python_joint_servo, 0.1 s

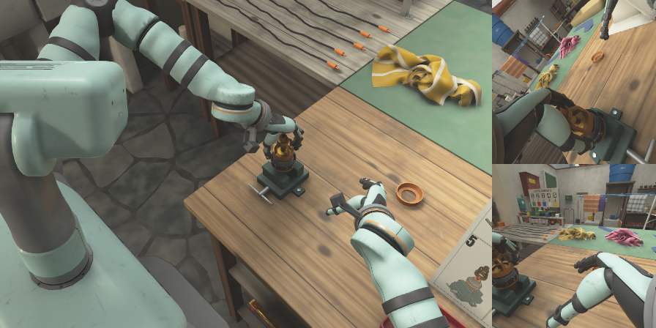R joints 46 56 -40 120 60 -59 104, 507 -88 129, 5 70 -71, 100 -6 0, 81, tips 13 -10 103, 18 89 104, 3 90 105. L joints 109 56 -109 113 -138 51 -113, 521 99 110, 0 0 -100, -94 35 0, 52, tips 13 -7 105, 18 -71 106, 4 -72 106. Torso joints 230. Base. Camera 62 -325 839, 40 48 -78, 72 -69 -6
right.servo_j([0.794, 0.977, -0.706, 2.100, 1.039, -1.029, 1.811])
right.gripper.move(0.081)
right.move_thumb(0.013, -0.010, 0.103)
right.move_index(0.018, 0.089, 0.104)
right.move_middle(0.003, 0.090, 0.105)
left.servo_j([1.904, 0.979, -1.907, 1.971, -2.415, 0.886, -1.973])
left.gripper.move(0.052)
left.move_thumb(0.013, -0.007, 0.105)
left.move_index(0.018, -0.071, 0.106)
left.move_middle(0.004, -0.072, 0.106)
torso.move(0.230)
base.move(0.000, 0.000, 0.000)

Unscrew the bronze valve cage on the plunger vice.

right.servo_j([0.795, 0.976, -0.706, 2.100, 1.039, -1.030, 1.812])
left.servo_j([1.900, 0.983, -1.905, 1.966, -2.406, 0.878, -1.976])
left.move_middle(0.004, -0.071, 0.106)
